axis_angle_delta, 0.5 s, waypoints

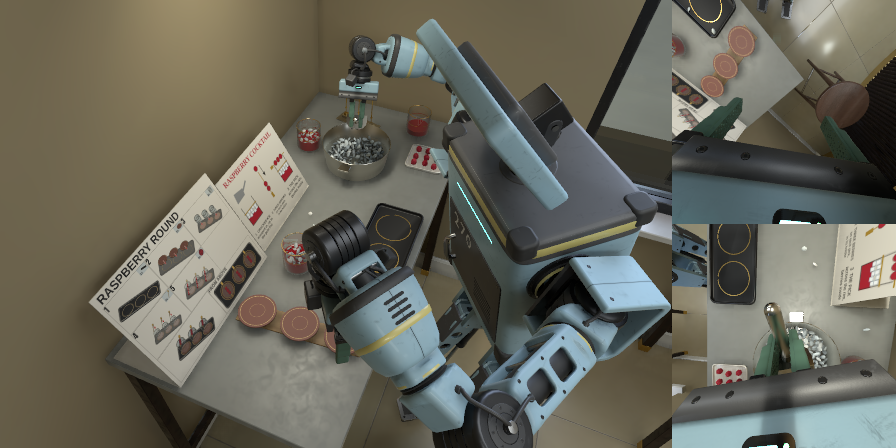R 204 -570 1082, 14 37 -92, 94 -34 1, 15. L 440 180 1248, 0 0 -100, 1 100 0, 110. Base. Camera 542 608 1970, -16 -66 -74, -98 22 1

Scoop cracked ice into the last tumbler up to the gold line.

right position: 1.3 3.4 -5.1; rotation: 0.95 -0.31 -0.02 11.7; gripper: 0.0
left position: 0.0 0.0 0.0
base: 0.0 0.0 0.0
